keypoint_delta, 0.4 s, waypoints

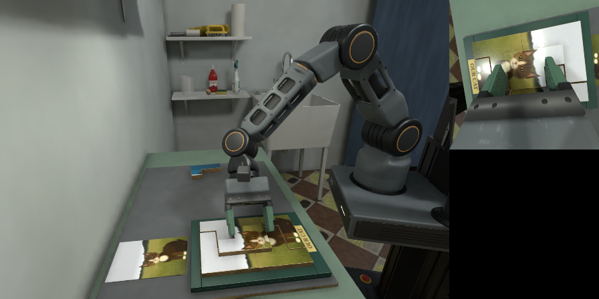R 52 358 414, 9 72 -69, -99 0 -12, 70. Camera 417, 0 39 92, 100 1 0

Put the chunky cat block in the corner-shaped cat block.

R500503500515501502485501498
